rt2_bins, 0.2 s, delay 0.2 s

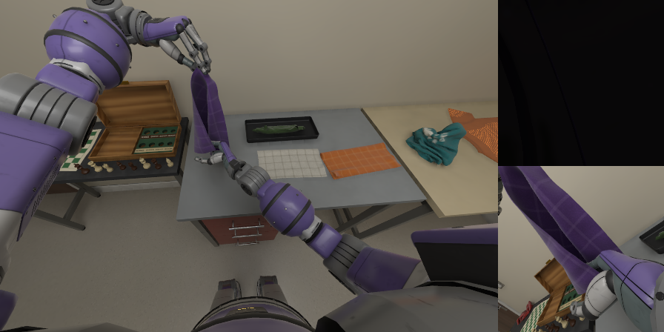R 444 128 988, 18 96 -21, 98 -19 0, 26, tips 15 26 124, 24 67 125, 6 67 125, -10 40 66. L 504 67 1232, -21 -63 -75, 25 71 -66, 0, tips 16 -39 125, 22 -49 125, 6 -48 125, -11 -43 56. Base. Head -5 55. Camera 73 -6 1425, 57 -5 -82, -9 -100 0

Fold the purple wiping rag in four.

0 128 120 131 128 128 128 185 128 128 128 128 128 128 128 128 128 128 128 128 128 128 128 128 128 128 255 128 128 128 128 128 128 128 128 128 128 128 128 128 128 128 128 128
